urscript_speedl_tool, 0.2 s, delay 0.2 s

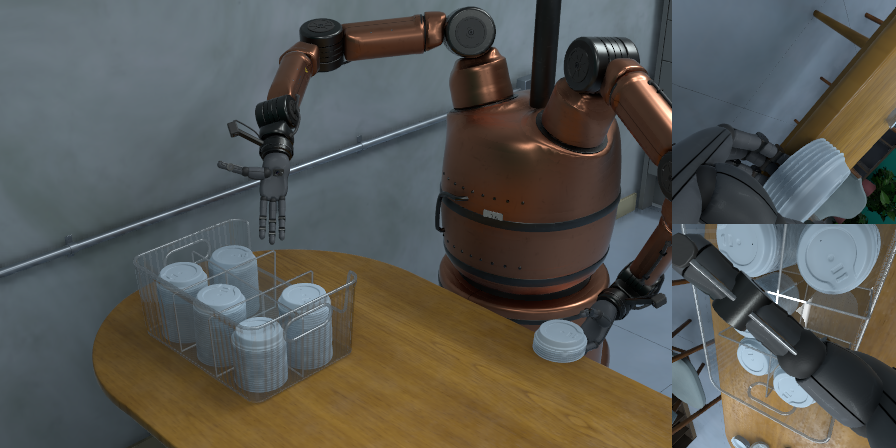R -138 752 1656, 3 -8 -100, -5 100 -8, 81, tips 103 1 26, 22 121 81, 4 129 86, -14 121 82. L 431 994 1579, -67 -43 -60, 32 -90 29, 49, tips 13 -8 105, 18 -70 105, 3 -70 105, -11 -70 102. Camera 1615, -1 44 90, 100 2 0

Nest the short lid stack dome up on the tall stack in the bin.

speedl(in_tool([0.000, 0.000, 0.000, 0.00, 0.00, 0.00]), a=5) # right
rq_move(0) # right
set_thumb([0.000, 0.000, 0.000]) # right
set_index([0.000, 0.000, 0.000]) # right
set_middle([0.000, 0.000, 0.000]) # right
set_ring([0.000, 0.000, 0.000]) # right
speedl(in_tool([-0.001, 0.000, 0.007, 0.00, 0.00, 0.00]), a=5) # left
rq_move(126) # left
set_thumb([0.000, -0.001, 0.000]) # left
set_index([0.000, -0.008, 0.000]) # left
set_middle([0.000, -0.008, 0.000]) # left
set_ring([0.000, 0.000, 0.000]) # left
